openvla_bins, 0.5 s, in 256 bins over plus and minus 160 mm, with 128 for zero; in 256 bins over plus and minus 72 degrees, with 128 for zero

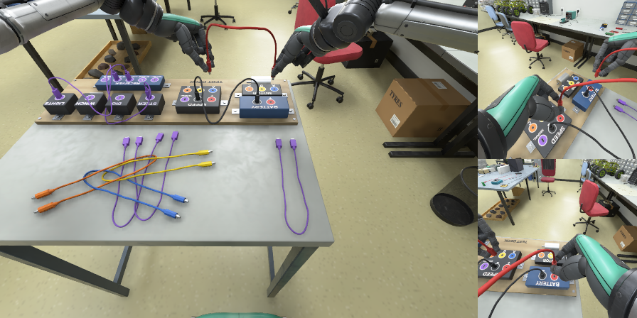R 90 -219 516, -52 42 74, 26 -75 61, 0, tips 14 36 125, 16 58 126, 6 45 63, -10 43 56, -22 42 51. L -79 -237 534, 47 75 46, -52 66 -54, 0, tips 13 -37 125, 15 -59 127, 7 -45 64, -10 -43 57, -22 -42 51. Base. Head 0 40. Camera 401, 0 -64 -77

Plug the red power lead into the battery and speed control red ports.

128 152 156 128 128 128 0 128 128 128 128 128 128 128 128 128 128 128 128 128 128 128 127 154 158 128 128 128 0 128 128 128 128 129 127 128 128 128 128 128 128 128 128 128 128 128 128 128 128
